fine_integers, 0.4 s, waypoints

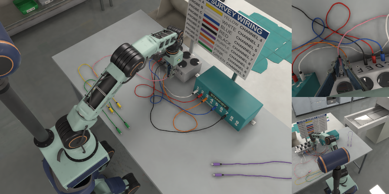R 614 66 56, 0 0 -100, 0 100 0, 10. Base. Camera -9 -526 1134, 33 43 -84, 78 -63 -2
61350,6569,5567,8,-31398,10,1020,0,0,0

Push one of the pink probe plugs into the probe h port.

61576,6241,5540,-9,-31427,2,0,22,2,-2
